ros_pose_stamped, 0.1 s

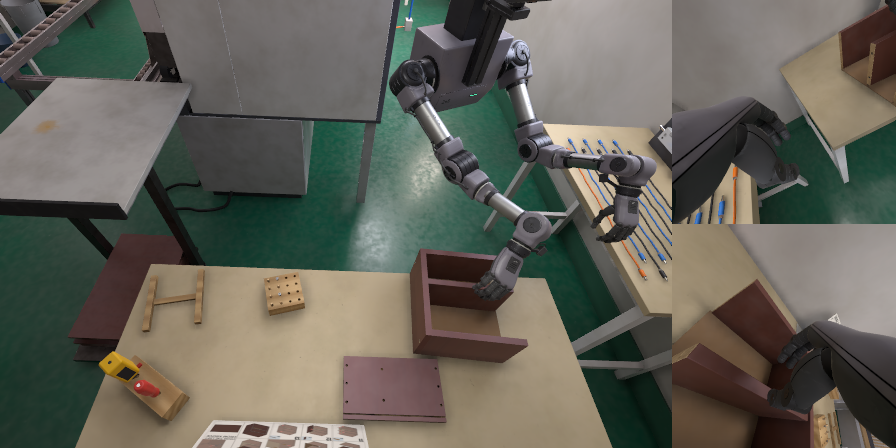R 692 -268 956, -22 -35 -91, 79 -62 5, 42, tips 15 18 124, 23 75 126, 5 75 125, -13 76 122, -34 76 109. L 675 203 977, -6 -14 -99, -92 39 0, 36, tips 15 -21 124, 23 -72 125, 5 -72 125, -13 -73 121, -34 -74 109. Base. Camera 936 -885 1855, -55 26 -79, 39 92 3
right_pose: {position: {x: 0.6921, y: -0.2684, z: 0.9560}, orientation: {x: 0.881, y: 0.424, z: -0.177, w: 0.113}}
right_gripper: {position: 0.0417}
right_thumb: {thumb_x: 0.0153, thumb_y: 0.0183, thumb_z: 0.1241}
right_index: {index_x: 0.0230, index_y: 0.0749, index_z: 0.1258}
right_middle: {middle_x: 0.0050, middle_y: 0.0750, middle_z: 0.1252}
right_ring: {ring_x: -0.0133, ring_y: 0.0756, ring_z: 0.1217}
right_little: {little_x: -0.0342, little_y: 0.0764, little_z: 0.1092}
left_pose: {position: {x: 0.6751, y: 0.2031, z: 0.9775}, orientation: {x: 0.550, y: -0.832, z: 0.042, w: 0.064}}
left_gripper: {position: 0.0361}
left_thumb: {thumb_x: 0.0146, thumb_y: -0.0211, thumb_z: 0.1242}
left_index: {index_x: 0.0228, index_y: -0.0722, index_z: 0.1251}
left_middle: {middle_x: 0.0050, middle_y: -0.0722, middle_z: 0.1250}
left_ring: {ring_x: -0.0131, ring_y: -0.0726, ring_z: 0.1215}
left_little: {little_x: -0.0336, little_y: -0.0735, little_z: 0.1094}
base: {forward: 0.0000, left: 0.0000, turn_left: 0.000}

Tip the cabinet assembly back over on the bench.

right_pose: {position: {x: 0.6959, y: -0.2304, z: 0.9466}, orientation: {x: 0.846, y: 0.474, z: -0.207, w: 0.125}}
right_gripper: {position: 0.0420}
right_thumb: {thumb_x: 0.0152, thumb_y: 0.0177, thumb_z: 0.1242}
right_index: {index_x: 0.0231, index_y: 0.0751, index_z: 0.1258}
right_middle: {middle_x: 0.0050, middle_y: 0.0740, middle_z: 0.1248}
right_ring: {ring_x: -0.0138, ring_y: 0.0754, ring_z: 0.1217}
right_little: {little_x: -0.0342, little_y: 0.0765, little_z: 0.1092}
left_pose: {position: {x: 0.6752, y: 0.2029, z: 0.9775}, orientation: {x: 0.549, y: -0.832, z: 0.043, w: 0.064}}
left_gripper: {position: 0.0366}
left_thumb: {thumb_x: 0.0152, thumb_y: -0.0214, thumb_z: 0.1239}
left_index: {index_x: 0.0229, index_y: -0.0727, index_z: 0.1251}
left_middle: {middle_x: 0.0050, middle_y: -0.0721, middle_z: 0.1249}
left_ring: {ring_x: -0.0128, ring_y: -0.0731, ring_z: 0.1215}
left_little: {little_x: -0.0341, little_y: -0.0742, little_z: 0.1089}
base: {forward: 0.0000, left: -0.0003, turn_left: 0.000}
